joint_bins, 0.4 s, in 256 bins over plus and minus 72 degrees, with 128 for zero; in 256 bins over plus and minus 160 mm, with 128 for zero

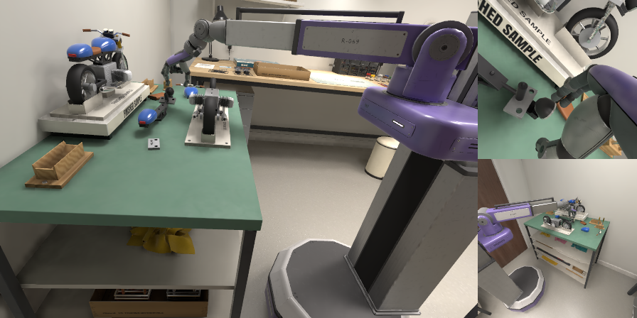R joints 30 87 216 10 -49 -33, 761 -381 964, -1 -18 -98, 100 -8 0, 54, tips 15 13 122, 24 82 123, 7 83 123, -9 31 78, -18 32 70. Torso joints 703. Base. Camera 603 656 1201, -11 -87 -48, -99 7 11

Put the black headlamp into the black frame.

131 125 135 138 127 123 150 128 128 128 128 128 128 128 128 128 128 128 128 128 128 128 128 128 128 128
